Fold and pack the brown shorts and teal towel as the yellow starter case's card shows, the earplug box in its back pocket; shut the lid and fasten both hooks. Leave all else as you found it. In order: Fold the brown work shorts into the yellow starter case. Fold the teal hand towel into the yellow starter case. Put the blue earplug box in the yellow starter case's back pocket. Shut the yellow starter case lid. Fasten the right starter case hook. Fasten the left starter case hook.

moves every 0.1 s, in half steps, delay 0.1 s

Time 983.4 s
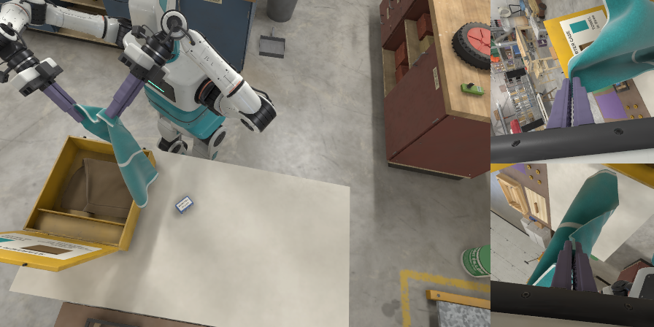C565 R397702372560566455514547587003e340691467 L430668354444550434532586538004e523676368

R466478499492510513500 L490502503500484500500
R466474499490510514500 L490502503502486500500
R466474501490510515500 L488504504502486500500
R467474498490510515500e511478521 L488506504502486500500
R467474498492510515500 L487506506500486500500
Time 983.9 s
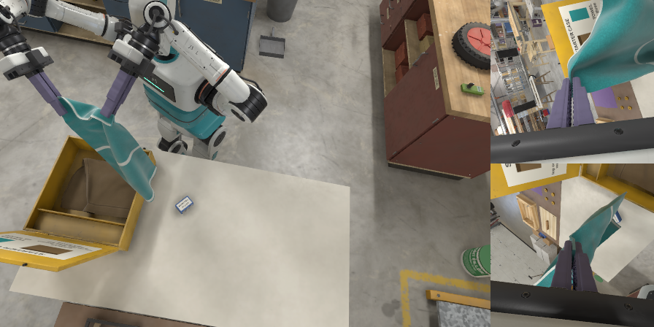C565 R387695372546569444515556581003e341687472 L427669354455551427527586544004e516670372

R466474499492510513500 L487506506500486500500
R466476499490510514500 L486506504502486500500
R466478499490510515500 L484508504502486500500
R466478501490510515500 L485510506500486500500
R466480501490510515500 L485510506500486500500
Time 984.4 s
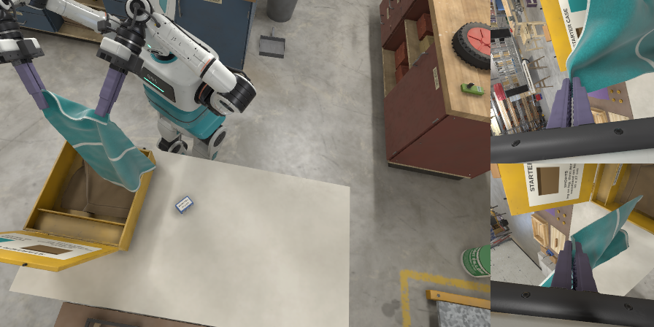C565 R377689371531569434513565575003e344683477 L423671356466552422521585548004e508666376

R464484499492510513500 L485510506502486500500
R462486499492510513500 L483510506502486500500
R460488499490512515500 L481512507502486500500
R458494502490512515500 L479512509502488500500
R458496502492512513500 L479514509502490500500e468490520
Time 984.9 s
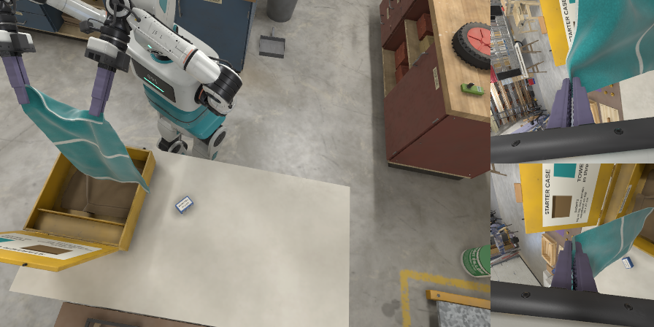C565 R367685371514566426511573567003e344681482 L418674358477553419515585551004e498663380

R454498502493512511500 L475518509502492500500
R452498503494512513500 L471520512502494500500
R448498503492514513500e499498524 L469524512504494499500
R448498505493514511500 L469526512504494499500
R452498505493512511500 L469526512504494499500
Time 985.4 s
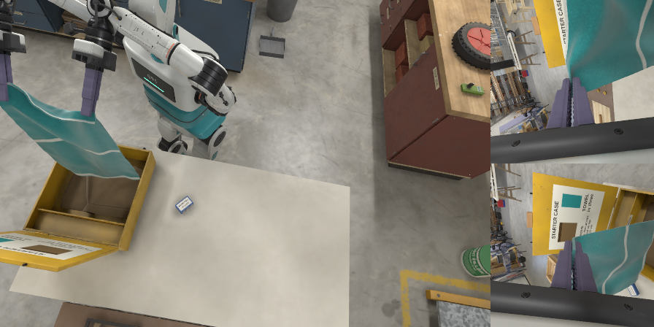C565 R353684372497561421510579561003e343682487 L410680360483556419511583554004e489661384

R458498504495512511500 L473524510504496499500
R468498502495508507500 L479518507502496502500
R478498501497506505500 L487512506
L492506503
R498500500 L498502500502500500500
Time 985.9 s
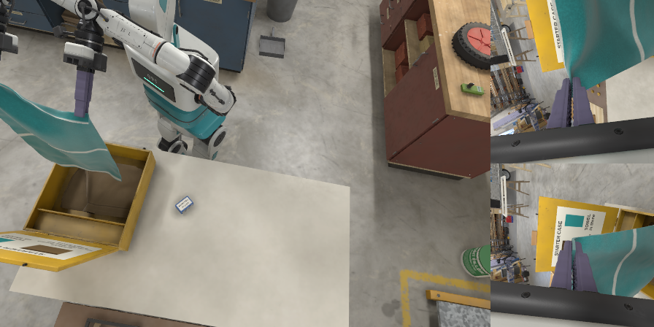C565 R344684373487558419509582557003e342683491 L404685363486557419509582556004e481662386

hold
hold
hold
hold
hold
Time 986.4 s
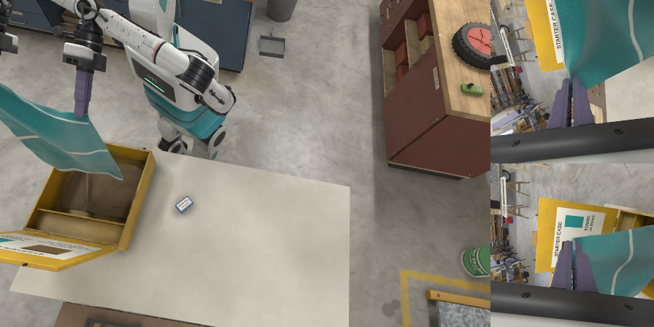C565 R344684373487558420509582557003e342683491 L404685363486558420509582557004e480662386

hold
E493500
E470500
E438500
E409500
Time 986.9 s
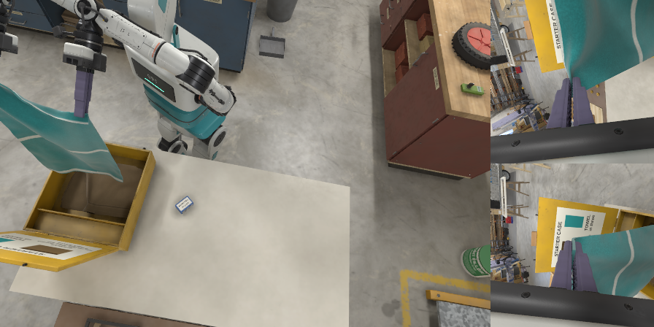C565 R344684373487558420509582557003e342683491 L404685363486558420509582557004e480662386

E397500
E404500
E432500
hold
hold
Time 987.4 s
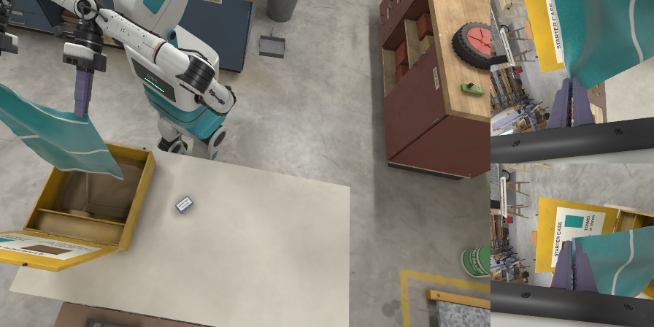C565 R344684373487558420509582557003e342683491 L404685363486558420509582557004e480662386

hold
hold
hold
hold
hold
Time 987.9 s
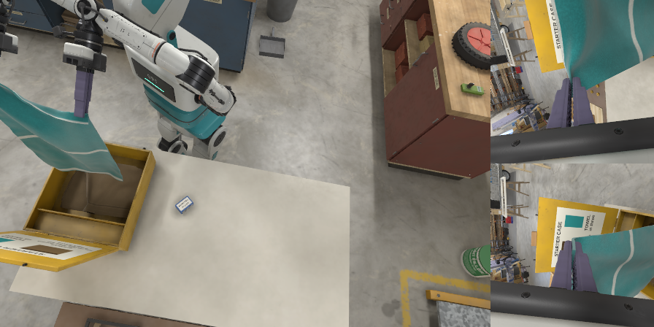C565 R344684373487558420509582557003e342683491 L404685363486558420509582557004e480662386

hold
hold
hold
hold
hold
